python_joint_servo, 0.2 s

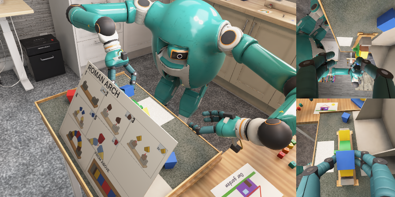R joints 103 59 -59 112 92 -64 93, 501 12 158, 16 56 -81, 96 -27 0, 35, tips 0 -26 145, 12 25 146, -12 25 147. L joints 64 83 -30 80 -37 96 1, 470 305 155, -24 -81 -53, 96 -28 0, 52, tips 0 35 145, 12 -34 146, -12 -34 146. Torso joints 377. Base. Camera 995 424 648, -65 -41 -64, -58 81 8
right.servo_j([1.804, 1.024, -1.027, 1.956, 1.599, -1.111, 1.623])
right.gripper.move(0.035)
right.move_thumb(0.000, -0.026, 0.145)
right.move_index(0.012, 0.025, 0.146)
right.move_middle(-0.012, 0.025, 0.147)
left.servo_j([1.123, 1.451, -0.524, 1.400, -0.650, 1.673, 0.015])
left.gripper.move(0.052)
left.move_thumb(0.000, 0.035, 0.145)
left.move_index(0.012, -0.034, 0.146)
left.move_middle(-0.012, -0.034, 0.146)
torso.move(0.377)
base.move(0.000, 0.000, 0.000)

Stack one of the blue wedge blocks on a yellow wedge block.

right.servo_j([1.799, 1.023, -1.029, 1.959, 1.592, -1.107, 1.625])
right.gripper.move(0.020)
right.move_thumb(0.000, -0.011, 0.140)
right.move_index(0.012, 0.013, 0.143)
right.move_middle(-0.012, 0.013, 0.143)
left.gripper.move(0.053)
left.move_thumb(0.000, 0.036, 0.145)
